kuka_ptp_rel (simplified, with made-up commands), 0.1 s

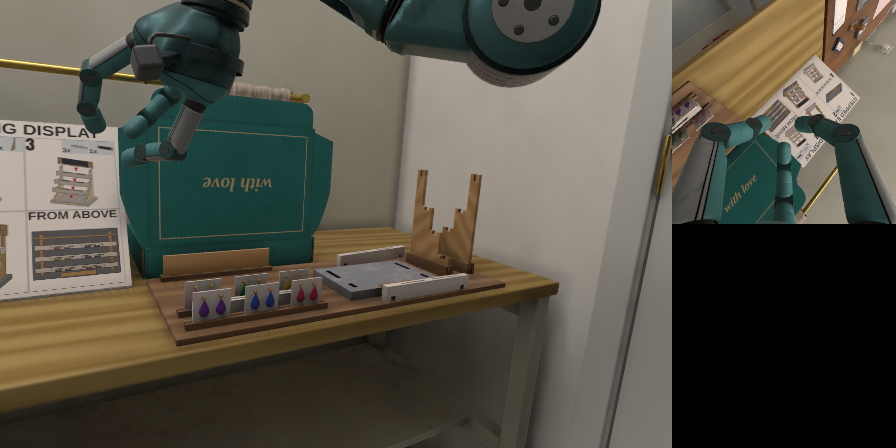R joints -51 19 101 4 -111 14, 409 397 248, 53 52 -67, 56 37 74, 33, tips 0 -27 152, 20 12 152, -20 12 152. Torso joints 832. Base. Camera -99 390 254, 89 -42 -19, -42 -90 6

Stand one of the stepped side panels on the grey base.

PTP_REL {A1 1.76, A2 0.36, A3 -0.57, A4 -3.60, A5 0.09, A6 -4.30}
GRIP(23.5)
SET_thumb({thumb_x 0.0, thumb_y -1.0, thumb_z 2.9})
SET_index({index_x 9.9, index_y 5.3, index_z 4.8})
SET_middle({middle_x -10.0, middle_y 5.4, middle_z 4.8})
